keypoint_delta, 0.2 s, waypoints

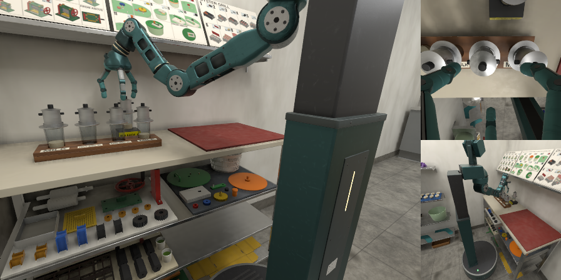R -350 50 810, 0 100 0, 100 0 2, 105, tips 0 -61 153, 52 30 153, -53 30 153. Base. Camera 266, 1 26 96, 100 -3 0

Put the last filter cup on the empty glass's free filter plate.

R526490492497501497506499497t500498500i502501500m497501500 B500500500
